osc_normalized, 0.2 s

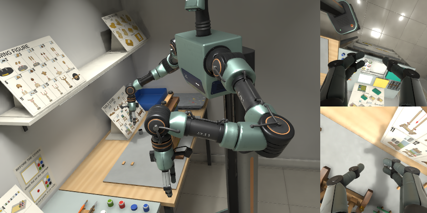R 365 -572 149, 12 7 -99, -3 -100 -7, 43, tips 0 -30 145, 12 29 147, -12 29 147. L 409 433 417, 0 1 -100, 35 94 1, 41, tips 0 29 145, 12 -29 147, -12 -28 146. Base. Camera 545 1058 992, -21 -88 -42, -94 29 -15

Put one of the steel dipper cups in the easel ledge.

[-0.141, -0.163, -0.163, -0.054, 0.008, -0.046, 0.32, 0.000, 0.000, 0.000, 0.000, 0.000, 0.000, 0.000, 0.000, 0.000, 0.000, 0.000, 0.000, 0.000, 0.000, 0.000, 0.35, 0.000, 0.000, 0.000, 0.000, 0.000, 0.000, 0.000, 0.000, 0.000, 0.000, 0.000, 0.000]
